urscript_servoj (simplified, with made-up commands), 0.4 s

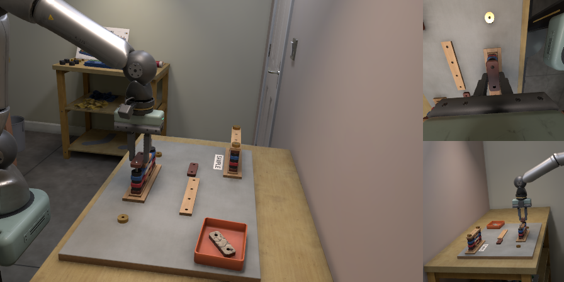R joints 57 2 -35 115 1 63 -91, 33 -386 120, 0 0 -100, 2 100 0, 25. Torso joints 404. Base. Camera -752 -579 501, 93 2 -38, 5 -99 8
servoj([0.9890, 0.0349, -0.6121, 2.0142, 0.0216, 1.0995, -1.5863])
rq_move(197)
set_torso([0.404])
set_base([0.000, 0.000, 0.0000])

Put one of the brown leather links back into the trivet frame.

servoj([0.9932, 0.0545, -0.6152, 2.0430, 0.0368, 1.0545, -1.6014])
rq_move(169)
set_base([0.000, 0.000, 0.0002])
